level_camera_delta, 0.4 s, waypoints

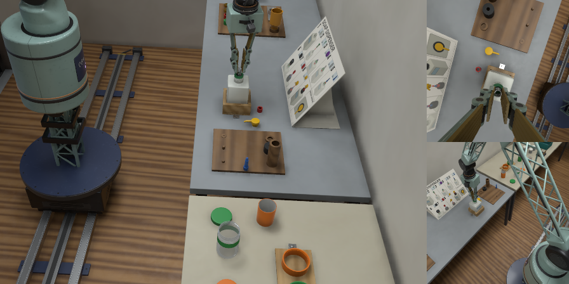R 142 1007 1517, 0 100 0, -99 0 -14, 17. Camera 1946, 3 68 73, 100 -4 0

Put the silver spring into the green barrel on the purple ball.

R500515500500500500497
